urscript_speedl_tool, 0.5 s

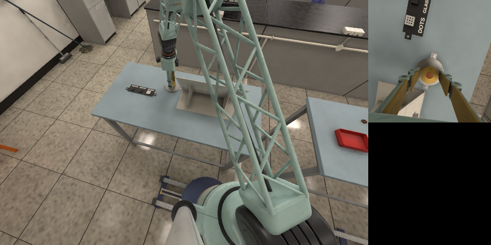R -95 758 762, 0 100 0, 16 0 99, 67. Base. Camera 1629, 0 88 48, 100 0 0

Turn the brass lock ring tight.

speedl(in_tool([0.000, 0.000, 0.000, 0.00, 0.00, -1.50]), a=5)
rq_move(158)
set_base([0.000, 0.000, 0.000])
